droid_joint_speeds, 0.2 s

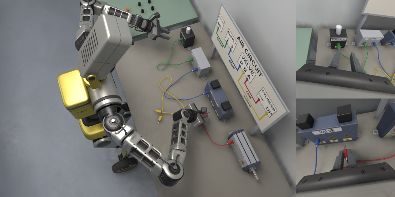R joints 85 64 -109 122 -154 53 80, 497 -238 70, 72 7 -69, 9 -100 0, 13. L joints 40 75 -49 126 -135 45 40, 487 255 139, 75 -27 -60, -33 -94 0, 30. Torso joints 424. Base. Camera 102 -599 1364, 11 39 -91, 94 -35 -4

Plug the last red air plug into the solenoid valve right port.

[-0.13, -0.34, 0.11, -0.36, -0.02, 0.25, 0.31, 1.00, 0.00, 0.00, 0.00, 0.00, 0.00, 0.01, 0.00, 0.73, -0.001, 0.000, 0.000, 0.00]
